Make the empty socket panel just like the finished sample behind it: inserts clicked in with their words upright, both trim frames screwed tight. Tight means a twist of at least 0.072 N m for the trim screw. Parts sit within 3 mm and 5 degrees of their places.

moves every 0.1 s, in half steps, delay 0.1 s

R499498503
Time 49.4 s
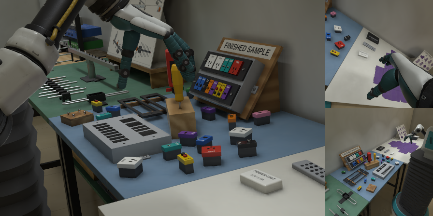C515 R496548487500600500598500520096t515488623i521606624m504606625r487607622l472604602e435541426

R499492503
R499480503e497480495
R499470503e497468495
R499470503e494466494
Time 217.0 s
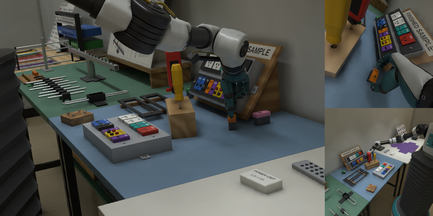C515 R541601616500600500511500599056t515511624i524582625m506583625r490540566l478539559e489528534

R498504501
R498512501
R497518499
R496516500
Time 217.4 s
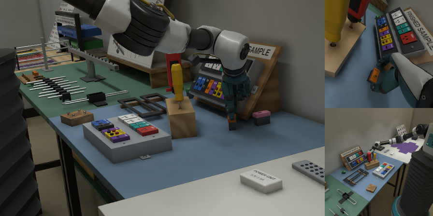C515 R541603616500600500511500599056t515511624i524582625m506582625r490540566l478539559e488530536

R496510500
hold
hold
hold
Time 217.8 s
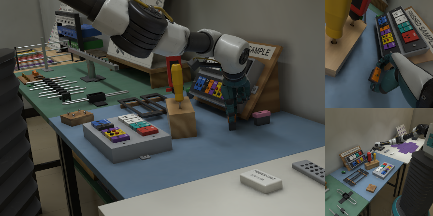C515 R541605616500600501511499599055t515511624i524582625m507581625r490540566l478539559e487530537

R497500499
R498500497m499502500
hold
R497498499
Rm500502500
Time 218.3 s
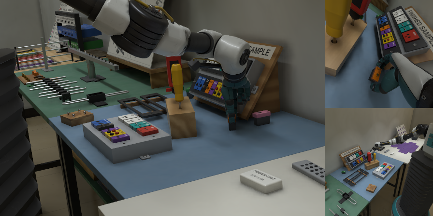C515 R541605615500600501511499599056t515511624i524582625m506582625r490540566l478539559e487530536

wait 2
Rt500512500i500488500m500489500
Rt500505500i500498500m500498500
Rt500510499i499496500m500495499r500500498l501500498
Rt501516497i499493499m500493498r500500497
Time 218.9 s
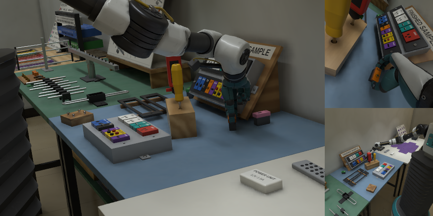C515 R541605616500600500511500599045t515518625i524577626m506577625r490540566l478539559e487530537

R497490499t501517497i499490499m500491498r500500497l501500497
R497478499m500491498r500500497
R497472495499502498500t501516496i500491498m500491498r500500497l500500498
R494474490499508498500r500500497l500500498
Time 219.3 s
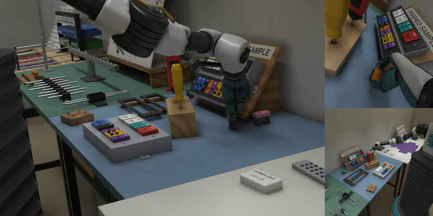C515 R541603616500600500511500599040t516520624i523575626m506576625r490540562l479539556e489529535

R487478487500514500500r500500497l500500498
R487476487502520499500
R486476488501522497500t501517497i499492499r500501497l500501498
R486476488499522498500
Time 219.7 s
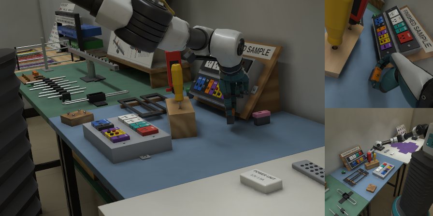C515 R540599613501600500521500598040t516520624i524575625m506575625r490540559l479540554e491525526

R485478490499522498500
R487480494501522497500r499501499l500501499
R485480495501524497500
R485478495501524497500
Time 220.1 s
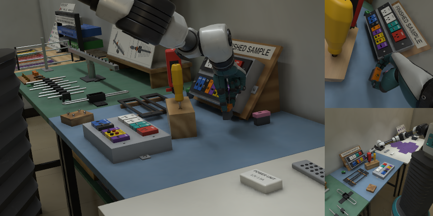C515 R537595611503600500536499593040t516520624i524575625m506575625r490541557l478541552e492521520

R482478494501526497500r500501499l500501499
R481478495501528497500
R478476495500530496500
R475474494500532496500
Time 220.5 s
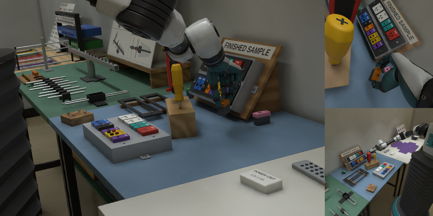C515 R534592610505600499553498585040t516520624i524575625m506575625r490542556l478542551e493519517

R470470490501536497500
R466468486501540497500
R453466480501544497500
R437464473501546497500
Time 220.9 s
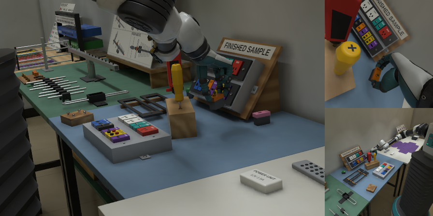C515 R528586608507600498573496569040t516520624i524575625m506575625r490542556l478542551e495515514

R421466466499546498500
R402472458500542500500
R389484455499534503500
R383494454500522504500
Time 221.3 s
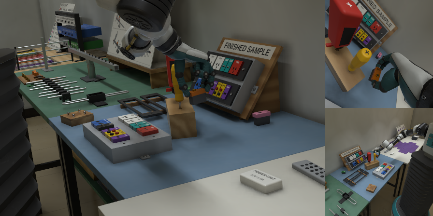C515 R512580600508600497590494544040t516520624i524575625m506575625r490542556l478542551e490520510

R381502458501514506500
R384506458
R384510458500502504500
R388512458501498506500
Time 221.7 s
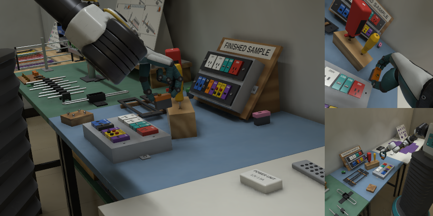C515 R492580592505600498593496535040t516520624i524575625m506575625r490542556l478542551e472540504

R392510453
R401504448500494504500
R416494446500494504500
R448482457502494503500
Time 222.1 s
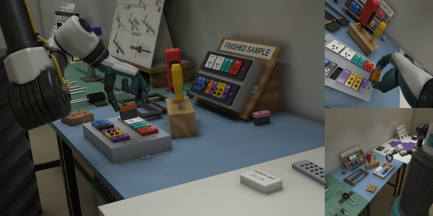C515 R470582582502600499593498537040t516520624i524575625m506575625r490542556l478542551e436554496

R475478471502496503500
R492484486499496503500
hold
hold
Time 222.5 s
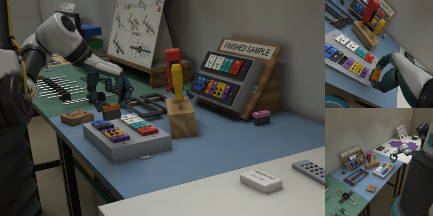C515 R463579575500600500592500540040t516520624i524575625m506575625r490542556l478542551e425552489

hold
hold
hold
hold
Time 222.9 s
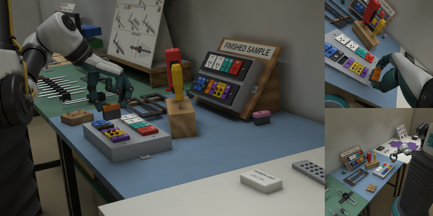C515 R463579575500600500592500540040t516520624i524575625m506575625r490542556l478542551e425552490

R499500505
hold
hold
hold
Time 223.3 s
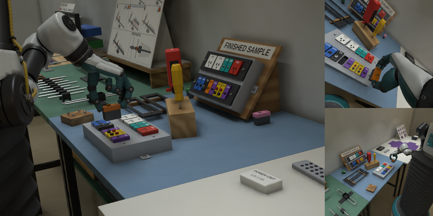C515 R463579576500600500592500540040t516520624i524575625m506575625r490542556l478542551e425552490

B501500500
B508503500
B520508499
B532512499
